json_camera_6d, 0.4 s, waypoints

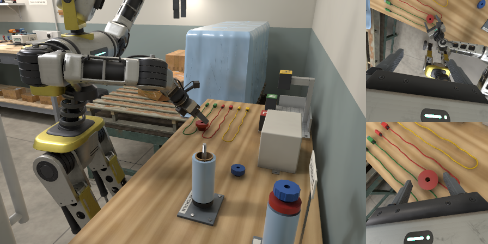R 70 -18 1164, 59 54 60, 50 33 -80, 77. L -11 -402 1032, 0 92 39, -20 38 -90, 110. Base. Camera 494, 0 -92 -39
{"right": {"position": [0.070, -0.018, 1.164], "rotation": [0.626, -0.776, 0.076, 0.504, 0.328, -0.799], "gripper": 0.077}, "left": {"position": [-0.011, -0.402, 1.032], "rotation": [0.979, 0.075, -0.190, -0.204, 0.381, -0.902], "gripper": 0.110}, "base": [0.000, 0.000, 0.000]}

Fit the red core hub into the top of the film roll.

{"right": {"position": [0.081, -0.003, 1.176], "rotation": [0.626, -0.776, 0.076, 0.504, 0.329, -0.799], "gripper": 0.077}, "left": {"position": [-0.011, -0.402, 1.032], "rotation": [0.979, 0.075, -0.190, -0.204, 0.381, -0.902], "gripper": 0.110}, "base": [0.000, 0.000, 0.000]}
